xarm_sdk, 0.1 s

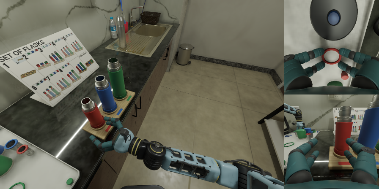R 340 153 937, 43 90 0, 90 -43 0, 69, tips 19 -42 131, 19 43 132, -19 42 131, -19 -43 132. L 222 743 847, 0 0 -100, 43 90 0, 28, tips 19 22 109, 19 -22 109, -19 -23 109, -19 23 109. Base. Camera 131 -1 1368, 68 -2 -74, -3 -100 0
right.set_servo_cartesian([339.6, 152.9, 937.2, 30.5, -89.8, -146.1])
right.set_gripper_position(525)
right.move_thumb(18.6, -42.4, 131.2)
right.move_index(18.6, 42.7, 131.6)
right.move_middle(-18.6, 42.1, 131.4)
right.move_ring(-18.6, -42.7, 131.6)
left.set_servo_cartesian([222.4, 742.8, 846.5, 179.8, 0.1, 154.7])
left.set_gripper_position(216)
left.move_thumb(18.6, 22.3, 108.8)
left.move_index(18.6, -22.3, 108.6)
left.move_middle(-18.6, -22.5, 108.7)
left.move_ring(-18.6, 22.5, 108.8)
base.move(0.0, 0.0, 0.0)

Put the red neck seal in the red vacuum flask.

right.set_servo_cartesian([339.6, 153.2, 937.2, 40.6, -89.8, -156.2])
right.set_gripper_position(524)
right.move_thumb(18.6, -42.2, 131.2)
right.move_index(18.6, 42.9, 131.6)
right.move_middle(-18.6, 43.0, 131.6)
right.move_ring(-18.6, -42.9, 131.6)
left.set_servo_cartesian([222.1, 742.7, 842.7, 179.9, 0.1, 154.7])
left.set_gripper_position(153)
left.move_thumb(18.6, 17.4, 108.9)
left.move_index(18.6, -18.0, 108.8)
left.move_middle(-18.6, -17.6, 108.8)
left.move_ring(-18.6, 17.7, 108.9)
base.move(-0.1, -0.1, 0.0)
